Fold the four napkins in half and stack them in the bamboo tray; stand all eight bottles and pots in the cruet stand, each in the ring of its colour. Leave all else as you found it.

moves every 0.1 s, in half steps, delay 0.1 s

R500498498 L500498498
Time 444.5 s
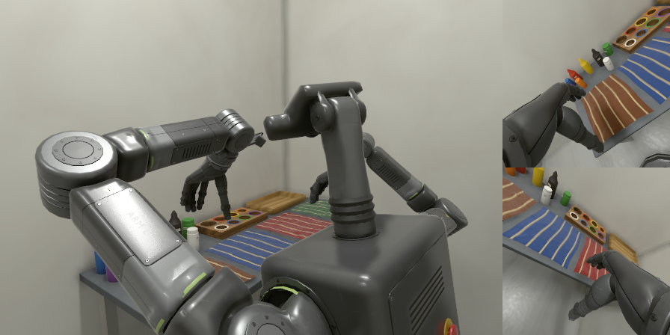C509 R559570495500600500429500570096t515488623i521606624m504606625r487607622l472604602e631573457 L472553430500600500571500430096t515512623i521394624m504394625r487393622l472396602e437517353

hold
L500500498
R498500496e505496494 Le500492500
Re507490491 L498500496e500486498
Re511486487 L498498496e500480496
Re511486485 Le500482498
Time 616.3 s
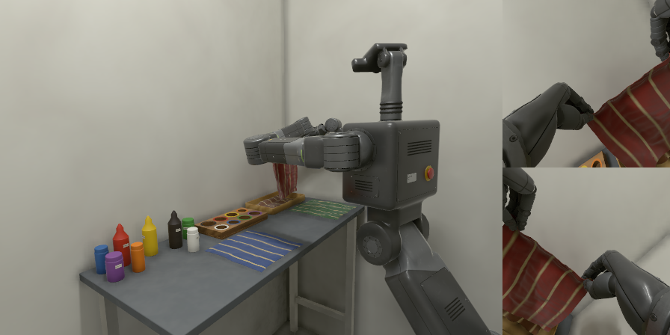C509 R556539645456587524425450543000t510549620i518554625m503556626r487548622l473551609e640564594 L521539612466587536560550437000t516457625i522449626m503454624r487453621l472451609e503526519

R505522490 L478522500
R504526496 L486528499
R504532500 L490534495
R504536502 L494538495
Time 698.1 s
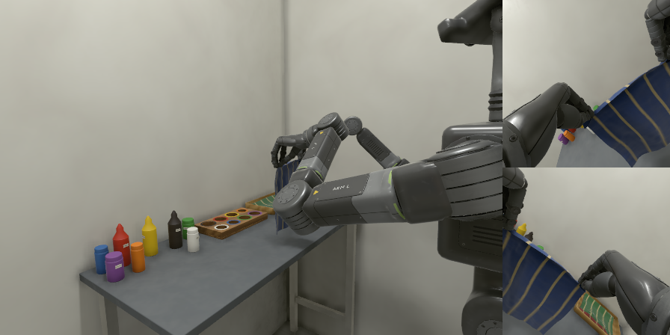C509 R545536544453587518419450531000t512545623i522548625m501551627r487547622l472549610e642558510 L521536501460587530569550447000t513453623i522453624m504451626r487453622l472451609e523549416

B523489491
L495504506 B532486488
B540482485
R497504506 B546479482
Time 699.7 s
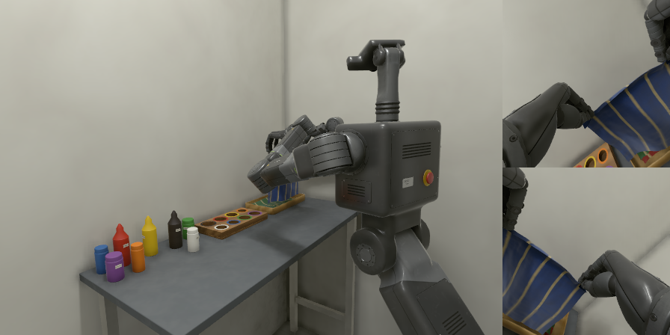C509 R556537639458587527428450548000t513546623i522548625m501551627r487547622l472549610e644558584 L524536602468587538556550434000t513453623i522453624m504451626r487453622l472451609e508549517

B514494495
hold
hold
hold
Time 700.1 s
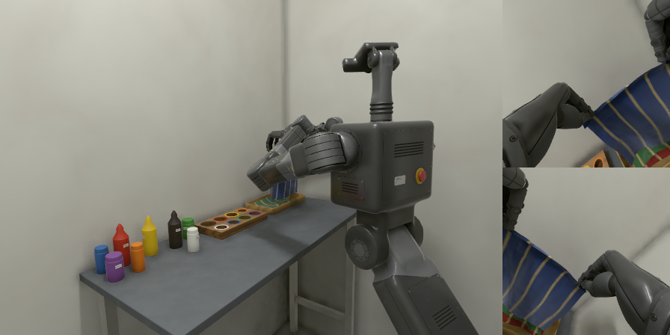C509 R557536643458587527428450548000t513546623i522548625m501551627r487547622l472549610e644558587 L524536606468587538556550433000t513453623i522453624m504451626r487453622l472451609e508549522

hold
hold
hold
hold
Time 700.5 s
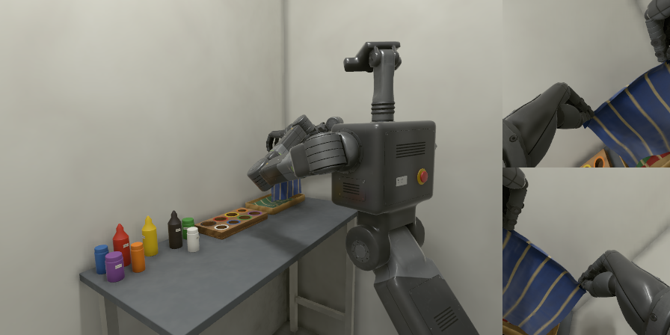C509 R557536643458587527428450549000t513546623i522548625m501551627r487547622l472549610e644558587 L524536606468587538556550433000t513453623i522453624m504451626r487453622l472451609e508549522

hold
hold
hold
hold
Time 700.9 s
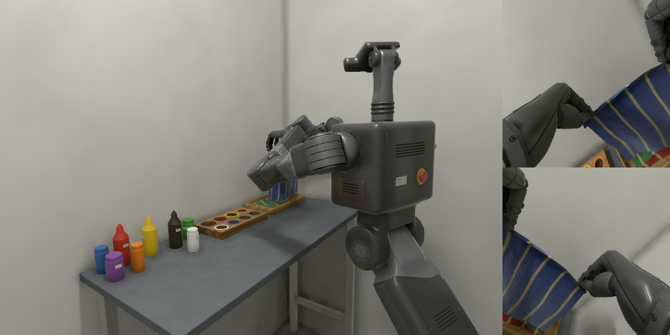C509 R557536642458587527428450548000t513546623i522548625m501551627r487547622l472549610e644558587 L524536606468587538556550433000t513453623i522453624m504451626r487453622l472451609e508549522

R498498498 L498498498
hold
hold
hold
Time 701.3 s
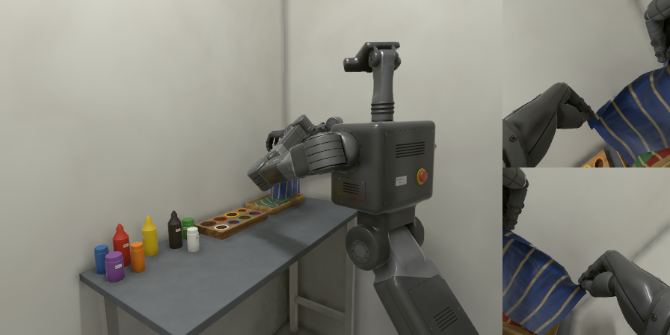C509 R557536643458587527428450549000t512547623i522548625m501551627r487547622l472549610e644558587 L524536606468587538556550434000t513452623i522453624m504451627r487453622l472451609e508549522

Rt507530484
hold
Lt502505502i499496501m500499499r500496500l500497500
Ll500496500
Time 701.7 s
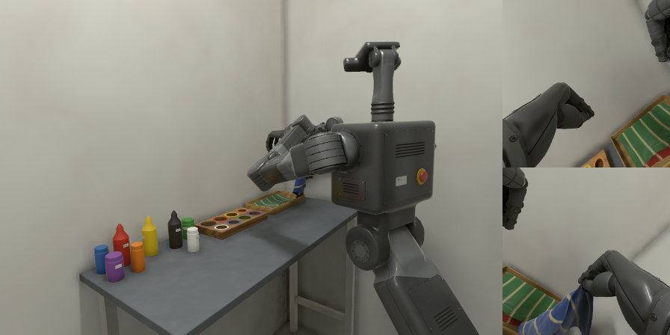C509 R557536643458587527428450549000t512547623i522548625m501551627r487547622l472549610e644558587 L524536606468587538556550434000t513452623i522452625m504450627r487453622l472450609e508549522

Rm504487493 L500498496t502504501
Lt503496498i499504498m500503498
Lt503495497i500505498m500503498
Lt502496498m500502498
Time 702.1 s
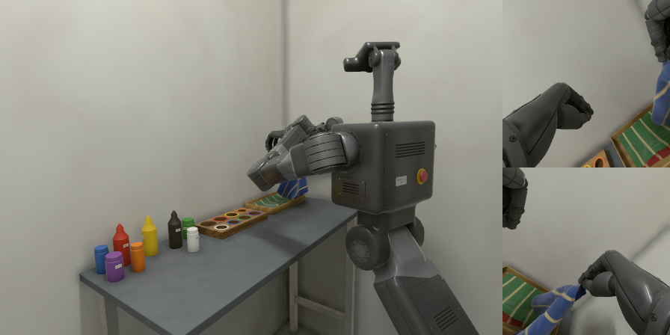C509 R557536643458587527428450548000t512547623i522548625m501551627r487547622l472549610e644558587 L524536606468587538556550434000t513453623i521449625m503449626r487449622l472447609e508549522

Lt502501500i500501500m500501499
Li500501500
hold
Lt501501500m500501500
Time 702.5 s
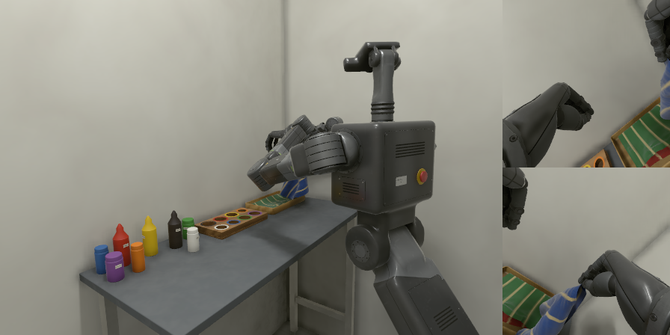C509 R557536643458587527428450548000t512548623i522548625m501551627r487547622l472549610e644558587 L524536606468587538556550434000t513454623i522449626m503449626r487449622l472447609e508549522

Li500501500m499500500
hold
hold
Li501500500
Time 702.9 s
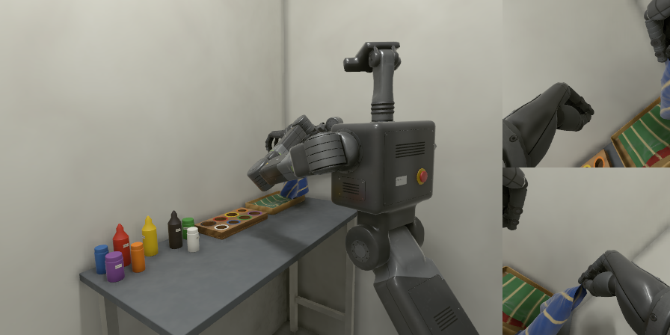C509 R557536643458587527428450549000t512548623i522547625m501551627r487547622l472549610e644558587 L524536606468587538556550434000t513455623i522450626m502449626r487449622l472447609e508549522

Lt501502500i500499500
Li500499500
Lm501500500
Lt501499499
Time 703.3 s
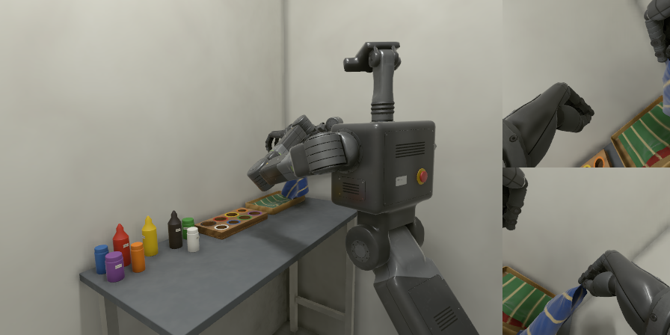C509 R557536643458587527428450549000t512548623i522547625m501551627r487547622l472549610e644558587 L524536606468587538556550434000t512457623i522452625m502449626r487449622l472447609e508549522

Li501497501
hold
hold
hold
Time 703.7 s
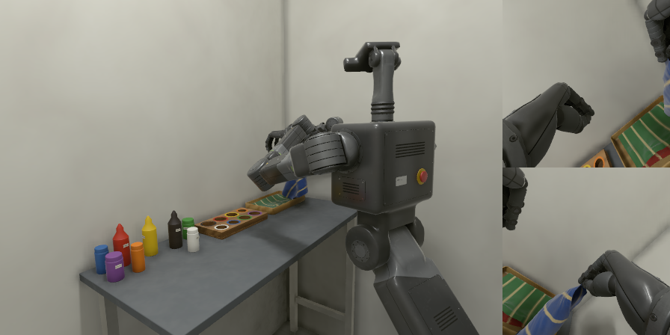C509 R557536643458587527428450549000t512548623i522547625m501551627r487547622l472549610e644558587 L524536606468587538556550434000t512457622i523451625m503448626r487449622l472447609e508549522

hold
Lm500501499
hold
hold
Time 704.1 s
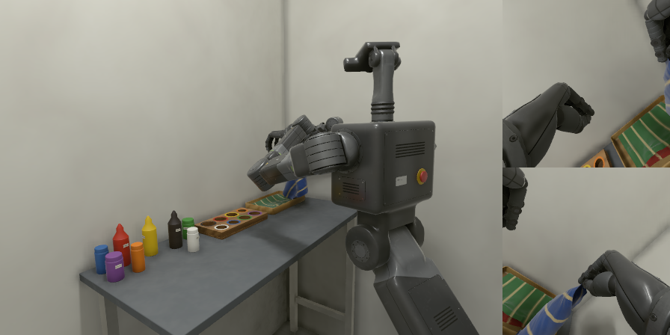C509 R557536643458587527428450549000t512548623i522547625m501551627r487547622l472549610e644558587 L524536606468587538556550434000t512456622i523451625m503449626r487449622l472447609e508549522

hold
Lm501502500
hold
hold
hold
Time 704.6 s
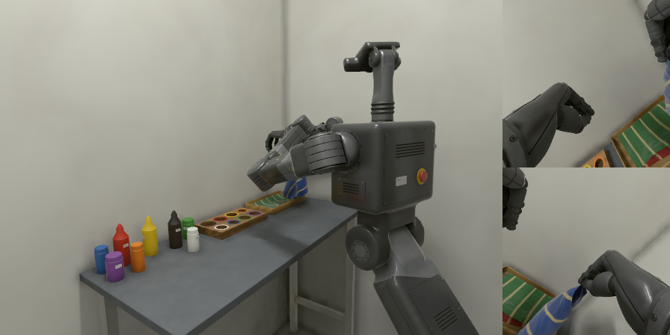C509 R557536643458587527428450549000t512548623i522547625m501551627r487547622l472549610e644558587 L524536606468587538556550434000t512457622i523451625m504449626r487449622l472447609e508549522

hold
hold
hold
hold
Lt501498500
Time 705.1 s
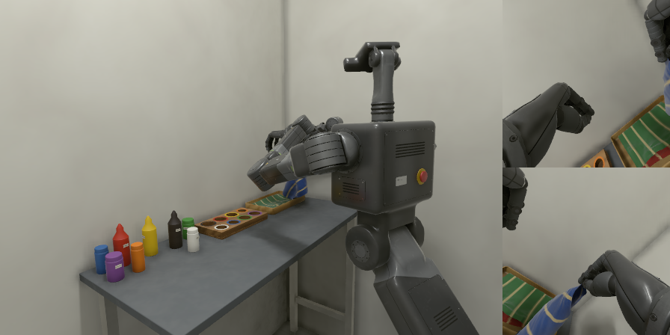C509 R557536643458587527428450549000t511548623i522547625m501551627r487547622l472549610e644558587 L524536606468587538556550434000t512457622i523451625m504449626r487449622l472447609e508549522

Lm500502499
hold
Li500499500
hold
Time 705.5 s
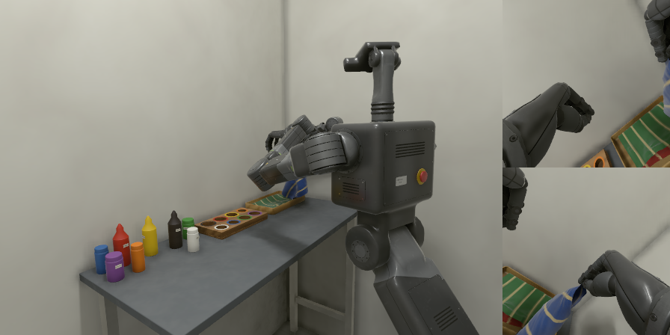C509 R557536643458587527428450549000t511548623i522547625m501551627r487547622l472549610e644558587 L524536606468587538556550434000t512457623i522451625m503449626r487449622l472447609e508549522

hold
hold
hold
hold
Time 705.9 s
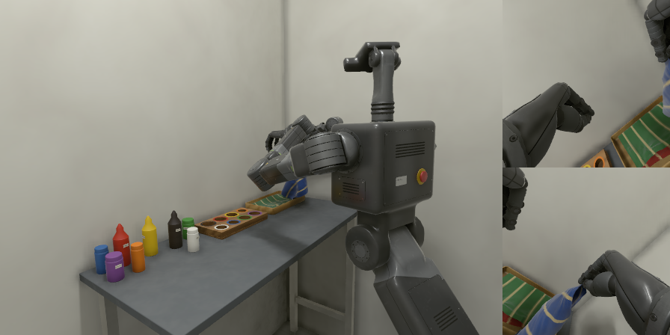C509 R557536643458587527428450549000t511548623i522547625m501551627r487547622l472549610e644558587 L524536606468587538556550434000t512457623i522452625m503449626r487449622l472447609e508549522

hold
Lt501499499i501497501
hold
hold
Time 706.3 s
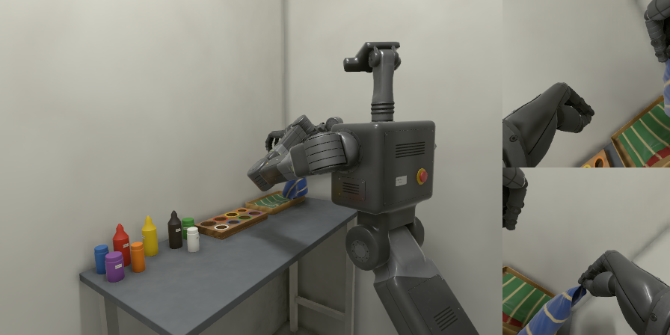C509 R557536643458587527428450549000t511547623i522547625m501551627r487547622l472549610e644558587 L524536606468587538556550434000t512457622i523451625m503449626r487449622l472447609e508549522

R500490496 L500492496e512506501
R500476496e502478498 L500476496e530510501
R500456496e502458498 L500458496t500498500e546504502
R500444496e502446500 L500444496e552492502
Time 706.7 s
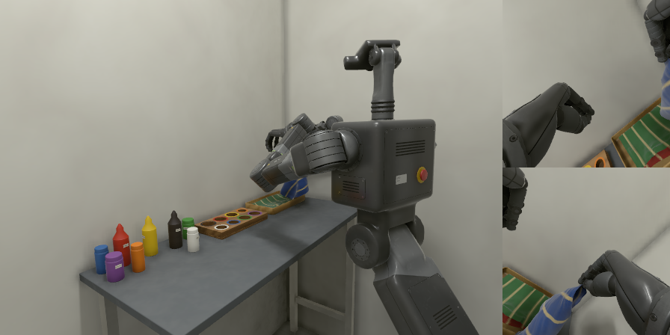C509 R557531643458587528428450548000t511547623i522547625m501551627r487547622l472549610e644554587 L524531606468587538556550433000t512457622i523451625m503449626r487449622l472447609e513550522

R500440496e500444500 L498442498e552484502
R498448496e500448498 L498448498i500499500e544480500
R498452498e500450498 L498452498e544480500
R498460498e500456496 L498460498e546484498
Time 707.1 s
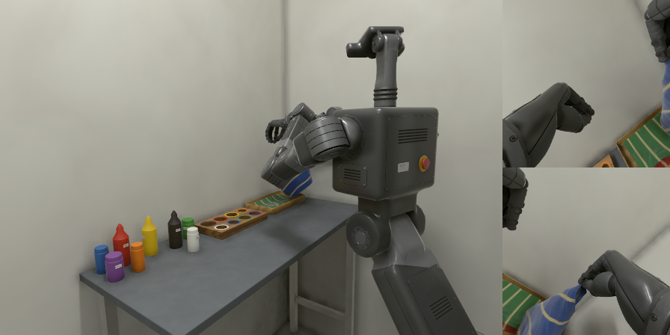C509 R557521643458587527428450549000t511547623i522547624m501551627r487547622l472549610e644544587 L524521606468587538556550433000t512457623i523452625m503449626r487449622l472447609e522546522

R498470498e505464494 L498470498e549492494
Re502482496 Le539502495
hold
L500500496
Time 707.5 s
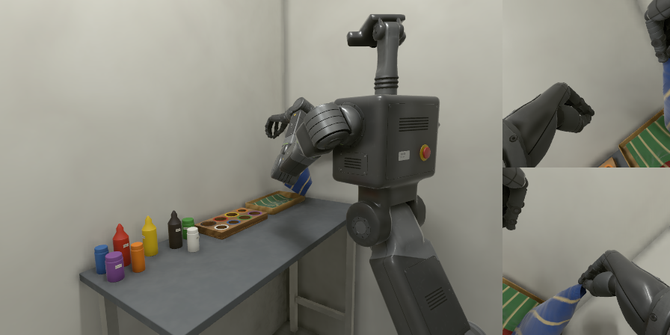C509 R557519643459587527428450549000t511547623i522547624m501551627r487547622l472549610e645540586 L524519606468587538556550433000t512457623i522452625m503449626r487449622l472447609e529546522

hold
hold
hold
R500496496
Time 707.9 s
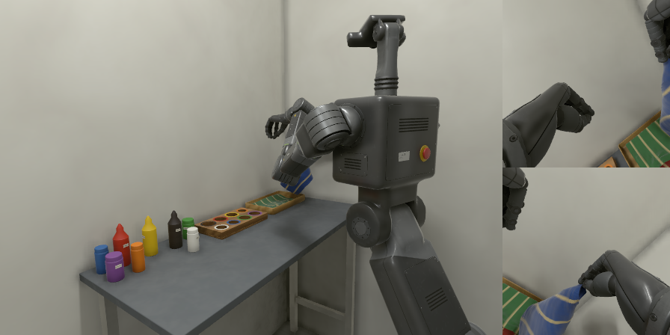C509 R557519643458587527428450549000t511547623i522547624m501551627r487547622l472549610e645540587 L524519606468587538556550434000t512457623i522452625m503449626r487449622l472447609e529546522

hold
R500496496
Lt500499499
hold
